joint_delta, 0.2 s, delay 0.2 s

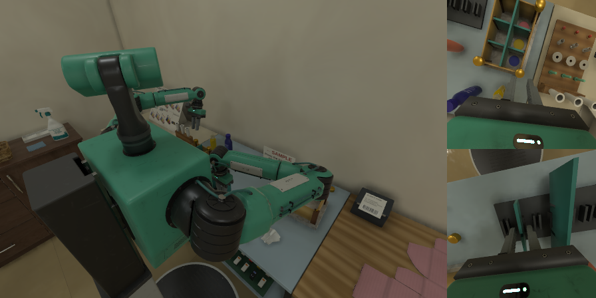R joints 74 11 -96 117 -109 89 -73, 363 53 65, 0 0 -100, 0 100 0, 24. L joints 91 63 -94 85 99 -103 29, 560 470 183, -31 -3 -95, -9 100 0, 24. Torso joints 660. Base. Camera -91 -458 772, 57 60 -56, 70 -71 -6

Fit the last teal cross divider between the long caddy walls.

R499500498499498499499500 B500500500
